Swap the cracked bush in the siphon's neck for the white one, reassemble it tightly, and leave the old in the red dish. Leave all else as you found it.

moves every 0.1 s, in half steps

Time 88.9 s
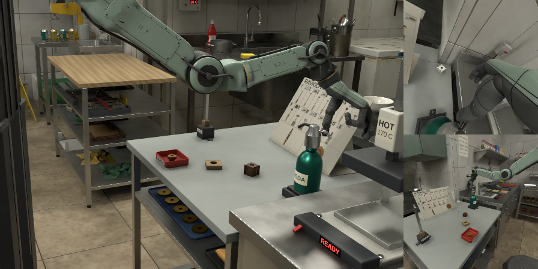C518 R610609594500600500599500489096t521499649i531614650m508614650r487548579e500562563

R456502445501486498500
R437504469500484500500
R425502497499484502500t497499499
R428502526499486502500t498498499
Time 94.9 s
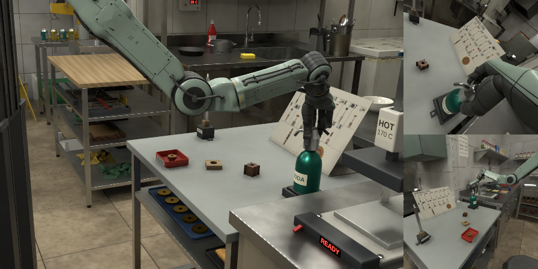C518 R586615600500600500546500589055t520518649i531592650m508592650r487548580e494573550

Rt500509500i500489500m500489500
Rt500509500i500489500m500490500
Rt500510500i500495500m500501500
Rt500505499m500497499
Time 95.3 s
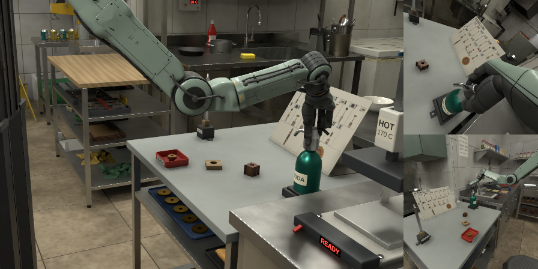C518 R586615600500600500546500589041t519525649i531584651m508586650r487548580e494573550

Rt502523494i498489497m500488496r500501497
Rt503533489i498482494m499481493r500500496
R498500499500506500500
R498500499500520500500t503534489i498480494m499479493r500500497
R498500499500534500500r500500497
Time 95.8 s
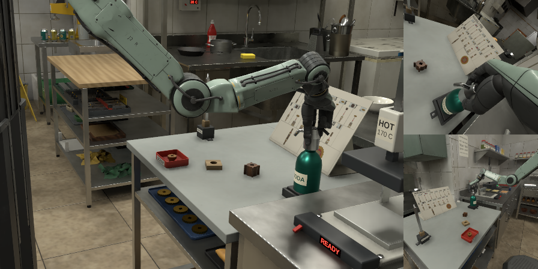C518 R586615600500600500552500585037t519527648i531583650m507584650r487548576e492575550

R498500499500548500500r500500497
R500502500500558500500t505539487i497478494m500478492r500500497
R500502500498562499500t505543484i496476493m500476491r500501497
R498500499498556499500t506548481i496474492m499474490r500501497
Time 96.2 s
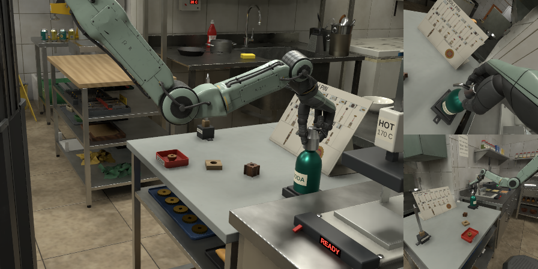C518 R586615600500600500582500558037t518527648i532582650m509584650r487549572e485580552

R499500497500546500500t508547481r500501497
R499502497500536500500t509544483i496477492m498475490r500501497
R499502497498528499500t511541485i496479493m499477491r500501498
R499502497497528501500t511537488i497481494m499478492r500502498
